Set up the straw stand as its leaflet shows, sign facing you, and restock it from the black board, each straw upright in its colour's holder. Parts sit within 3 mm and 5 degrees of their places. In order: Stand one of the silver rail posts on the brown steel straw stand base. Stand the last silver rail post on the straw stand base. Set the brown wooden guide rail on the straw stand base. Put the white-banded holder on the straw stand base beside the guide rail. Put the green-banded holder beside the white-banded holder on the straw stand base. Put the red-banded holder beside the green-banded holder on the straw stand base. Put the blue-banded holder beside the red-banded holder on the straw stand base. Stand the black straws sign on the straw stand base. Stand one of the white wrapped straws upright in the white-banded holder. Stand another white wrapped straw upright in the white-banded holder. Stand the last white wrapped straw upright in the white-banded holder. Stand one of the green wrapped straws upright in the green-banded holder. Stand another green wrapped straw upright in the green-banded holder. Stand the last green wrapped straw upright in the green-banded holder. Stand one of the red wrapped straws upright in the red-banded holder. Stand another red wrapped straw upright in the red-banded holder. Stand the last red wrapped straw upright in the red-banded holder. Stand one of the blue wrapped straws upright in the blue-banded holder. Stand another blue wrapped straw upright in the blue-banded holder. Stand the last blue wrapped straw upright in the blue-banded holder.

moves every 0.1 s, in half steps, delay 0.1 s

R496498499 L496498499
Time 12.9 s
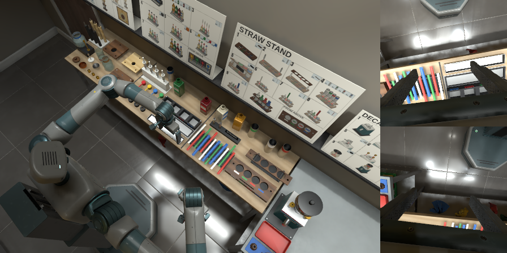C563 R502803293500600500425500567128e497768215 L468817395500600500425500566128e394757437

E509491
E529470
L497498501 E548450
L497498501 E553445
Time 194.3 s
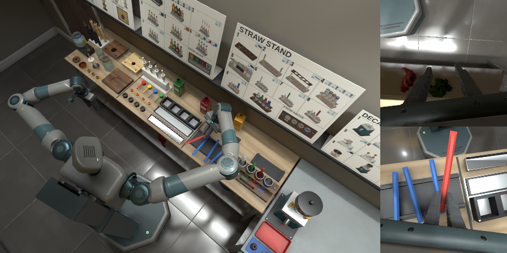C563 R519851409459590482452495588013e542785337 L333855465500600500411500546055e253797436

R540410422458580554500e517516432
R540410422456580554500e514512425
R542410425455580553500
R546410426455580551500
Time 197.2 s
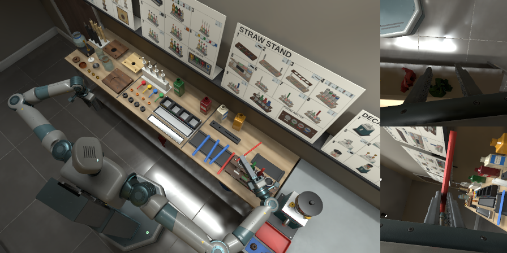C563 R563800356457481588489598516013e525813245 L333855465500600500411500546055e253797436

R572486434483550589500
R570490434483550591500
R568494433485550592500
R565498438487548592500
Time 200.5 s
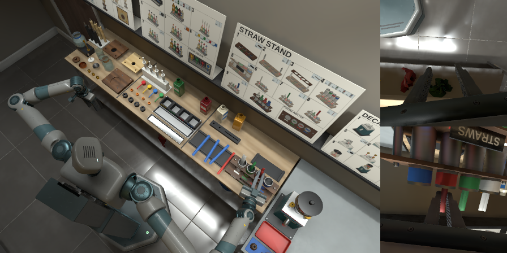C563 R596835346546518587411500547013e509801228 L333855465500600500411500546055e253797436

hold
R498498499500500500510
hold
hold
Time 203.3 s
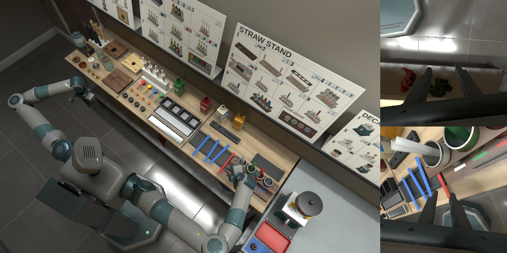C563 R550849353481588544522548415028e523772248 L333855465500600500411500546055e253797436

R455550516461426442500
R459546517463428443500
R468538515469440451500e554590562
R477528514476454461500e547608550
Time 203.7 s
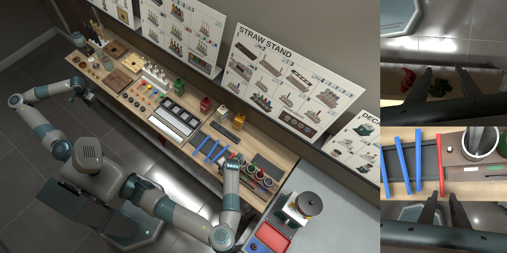C563 R543857356497598519566516426028e531777258 L333855465500600500411500546055e253797436

R488516507485472474500e532586533
Re518556518
hold
hold
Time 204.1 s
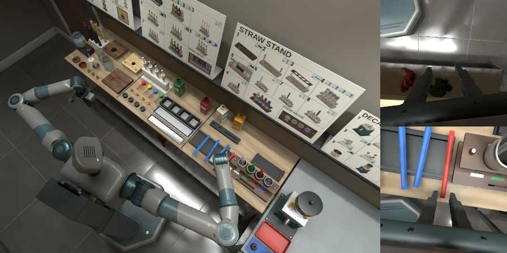C563 R541860357508599511578500437028e536790264 L333855465500600500411500546055e253797436

R498498499
hold
hold
hold
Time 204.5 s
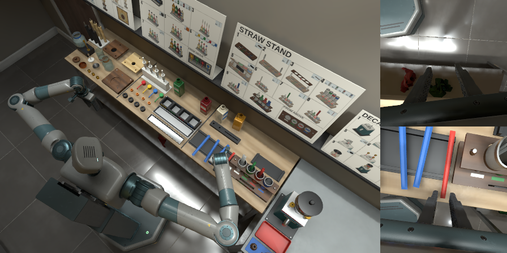C563 R541860357509599511578500437028e537791265 L333855465500600500411500546055e253797436

R498514499500500500494
R499532502
R499546504
R501550504
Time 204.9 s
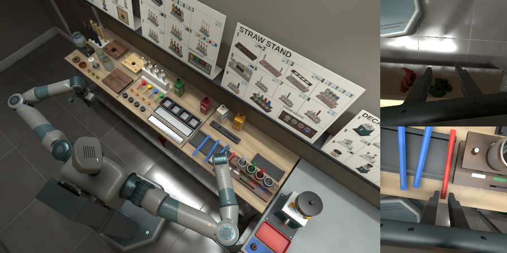C563 R541863357509599511578500437022e537792265 L333855465500600500411500546055e253797436

R499546502
R500538500
R499524498
R499512498501500498478
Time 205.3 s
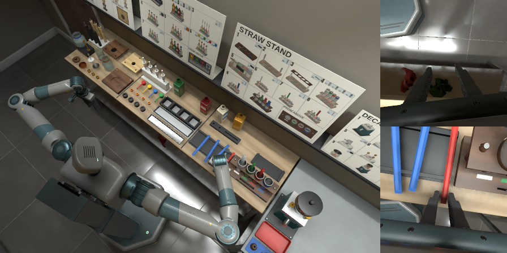C563 R541870358508599510578500437022e538796266 L333855465500600500411500546055e253797436

hold
hold
hold
R499494498499500502500
R495468496500502506500
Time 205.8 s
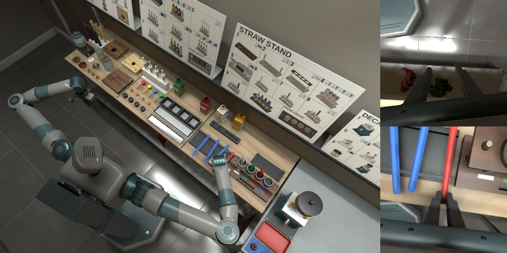C563 R541871358509599511578499437013e538796266 L333855465500600500411500546055e253797436

R490440493502504513500
R472418481504514535500
R453412469507526559500
R441414461509538580500
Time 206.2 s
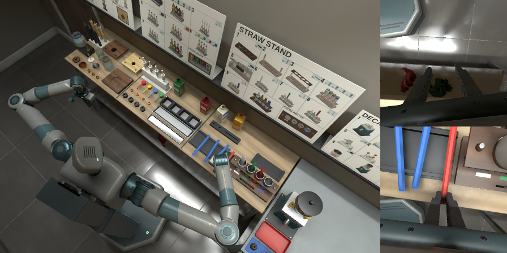C563 R539864357503599511577505436013e537791265 L333855465500600500411500546055e253797436

R439414460513546588500
R449416461515552588500
R467416465516556584500
R493416467518564579500
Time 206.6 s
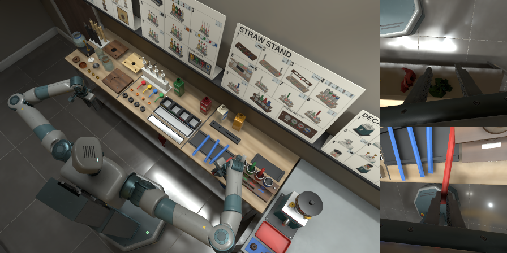C563 R530852351465591520552537423013e530776257 L333855465500600500411500546055e253797436

R519416470518572572500
R546416474518578564500
R563418477520582558500
R579418480521584554500
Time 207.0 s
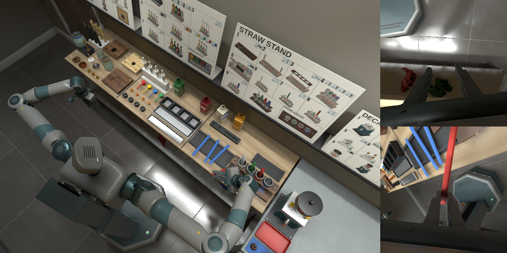C563 R531839346444569545502556417013e522770249 L333855465500600500411500546055e253797436

R589418481522584553500
R596420481522584553500
R602420481524584553500
R604420480524586553500
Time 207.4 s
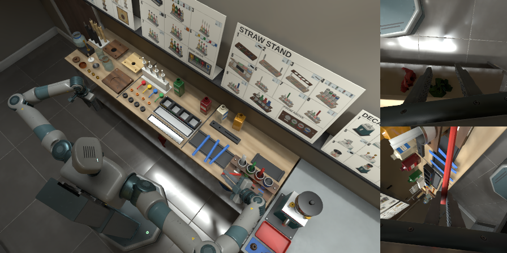C563 R544827344454547576451558435013e514767241 L333855465500600500411500546055e253797436

R608420476524586553500
R608422474524586551500
R609424471524586551500
R611424471524586551500
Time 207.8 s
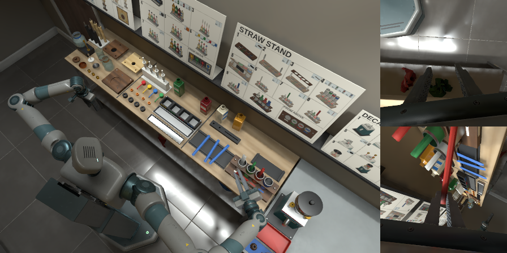C563 R561814341484527595414543473013e505765234 L333855465500600500411500546055e253797436

R613426472524586551500
R616428475524584551500
R615434485523580549500
R597454511516560536500
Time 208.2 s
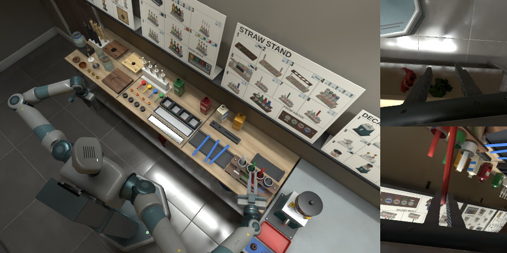C563 R579803337523515596404518520013e497763228 L333855465500600500411500546055e254797436

R573474541510538522500
R548492554
R533498550
R517498532
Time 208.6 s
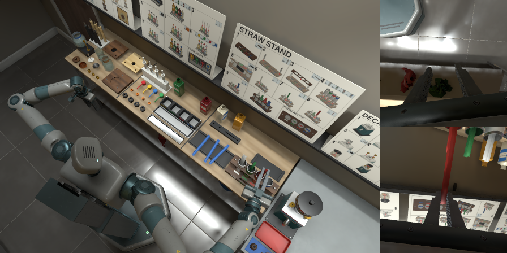C563 R592798340545514588411500545013e499765229 L333855465500600500411500546055e254797436

hold
hold
hold
hold
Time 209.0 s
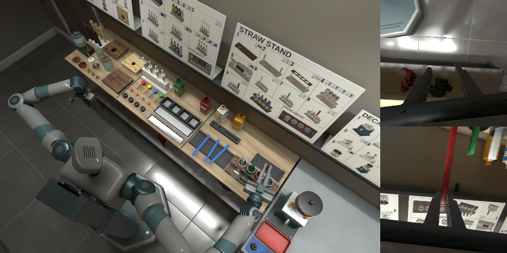C563 R595798344546514588412500547013e502767230 L333855465500600500411500546055e254797436

hold
hold
R499516498
R499538498
R499568498498500501500
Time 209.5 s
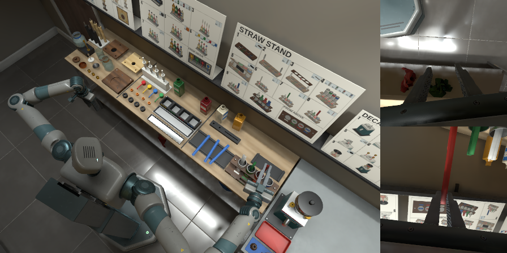C563 R595799344546514588411500546013e503767230 L333855465500600500411500546055e253797436

R499592498
R497608497
R497614497498500501500
R497606497
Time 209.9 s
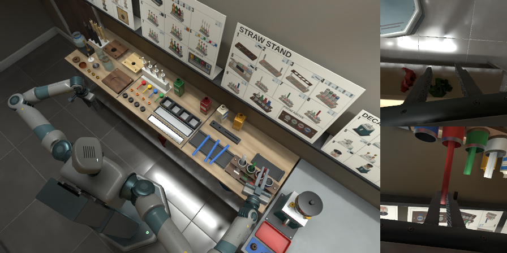C563 R595813344546515588411500546013e505776228 L333855465500600500411500546055e253797436

R497590497496500501500
R497570497
R496550499
R496530499
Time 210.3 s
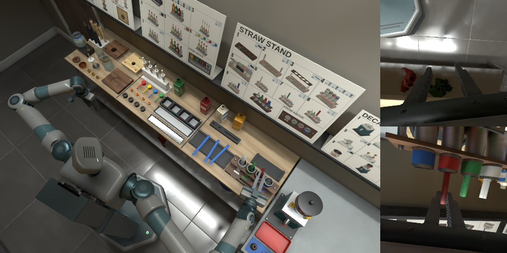C563 R595827344546516587411500546013e507787228 L333855465500600500411500546055e253797436

hold
hold
hold
hold
R498498499500500500510
